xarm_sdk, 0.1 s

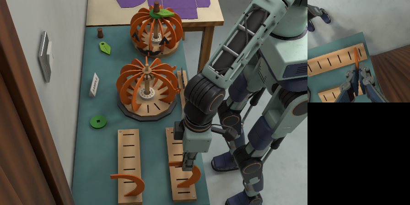R 444 386 966, 6 0 -100, 17 99 1, 3. Base. Camera 641 892 1848, -13 -63 -76, -98 19 1
arm.set_servo_cartesian([443.9, 385.5, 966.2, 179.6, 3.3, 170.1])
arm.set_gripper_position(19)
base.move(0.0, 0.0, 0.0)

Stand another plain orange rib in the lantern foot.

arm.set_servo_cartesian([449.4, 345.7, 974.2, 179.7, 2.8, 159.6])
arm.set_gripper_position(0)
base.move(0.1, 0.0, 0.0)
